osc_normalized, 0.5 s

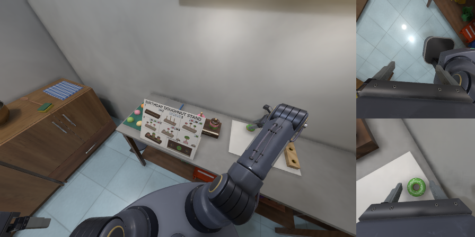R 410 -675 860, 45 23 -87, 46 -89 0, 73. L 141 400 1086, 0 0 -100, 0 -100 0, 110. Base. Camera 46 -22 1530, 63 -17 -75, -26 -96 0

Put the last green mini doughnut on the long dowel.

[-0.008, -0.005, -0.178, 0.000, 0.000, 0.000, -0.32, 0.000, 0.000, 0.000, 0.000, 0.000, 0.000, -1.00, 0.000, 0.000, 0.000]
